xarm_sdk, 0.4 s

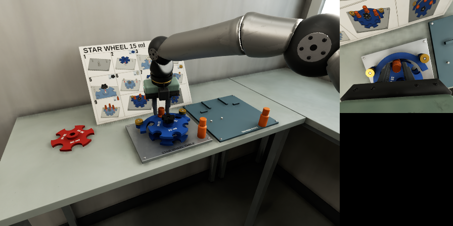R 775 -26 68, 14 -10 -98, -54 -84 1, 33. Base. Camera 336 399 422, 58 -63 -51, -73 -68 0
arm.set_servo_cartesian([774.5, -26.1, 68.2, 179.5, -10.1, -32.9])
arm.set_gripper_position(255)
base.move(0.0, 0.0, 0.0)

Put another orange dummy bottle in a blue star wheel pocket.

arm.set_servo_cartesian([761.4, -30.3, 110.5, 179.7, -9.5, -30.5])
base.move(-0.1, 0.1, 0.0)
